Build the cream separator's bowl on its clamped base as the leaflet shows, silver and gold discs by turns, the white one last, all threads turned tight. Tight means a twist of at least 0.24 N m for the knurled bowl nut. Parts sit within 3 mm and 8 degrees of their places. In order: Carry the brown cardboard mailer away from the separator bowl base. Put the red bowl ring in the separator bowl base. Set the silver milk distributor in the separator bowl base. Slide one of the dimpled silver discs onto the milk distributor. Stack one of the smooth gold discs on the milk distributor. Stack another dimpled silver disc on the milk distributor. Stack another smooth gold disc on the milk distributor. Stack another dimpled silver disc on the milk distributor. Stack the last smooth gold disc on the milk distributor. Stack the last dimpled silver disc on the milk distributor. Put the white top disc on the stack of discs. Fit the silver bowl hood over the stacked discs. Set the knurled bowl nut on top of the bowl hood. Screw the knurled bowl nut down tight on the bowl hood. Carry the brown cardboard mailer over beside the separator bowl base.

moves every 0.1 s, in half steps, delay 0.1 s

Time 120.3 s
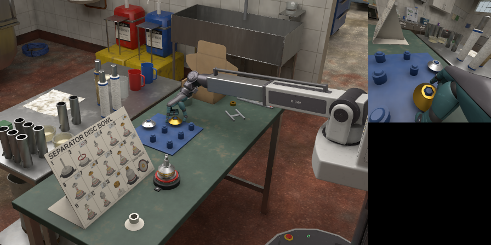C532 R494774696505593463401500486045t515503622i515591622m507536587r492532578l482532570e538725706

R498500500
Rt500503500
Rt500499500i500497500
Rt500502500i500494501m500499497r500499497l501500498
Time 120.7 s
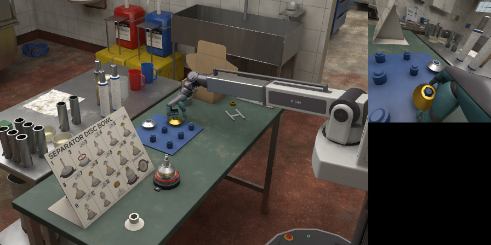C532 R494773695505593463401500486040t515506622i516587623m507536587r492532578l482532570e538724706

Rt500503500m500498496r500499496l501499497
Rt500507500i500494501m500498496r500499496l501499496
Rm500499496r500499496l501499497
Rt500506500r500499496l501500497
Rm500500497r500499496
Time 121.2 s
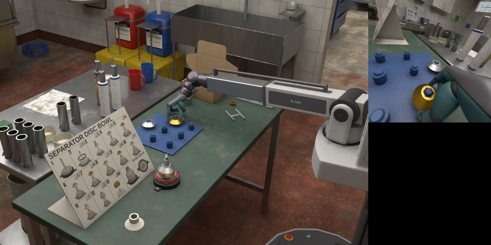C532 R494773695505593463401500486038t515505622i516584623m507534581r492530573l483531565e538724706

hold
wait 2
R500484498
R501458492500502500500
R500446468500506500500
